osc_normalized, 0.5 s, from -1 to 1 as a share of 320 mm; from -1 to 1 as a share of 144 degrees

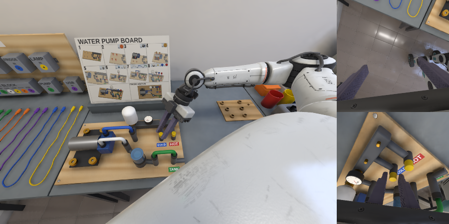R 372 -170 63, 0 53 -85, -100 0 0, 28. L 330 430 270, 0 0 -100, 0 -100 0, 128. Base. Head -34 49. Camera 134 -44 510, 54 -37 -76, -56 -83 0

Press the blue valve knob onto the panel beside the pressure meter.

[0.036, -0.139, 0.103, -0.053, 0.003, -0.049, 0.13, 0.000, 0.000, 0.000, 0.000, 0.000, 0.000, -1.00, 0.000, 0.000, 0.000, 0.000, 0.000]
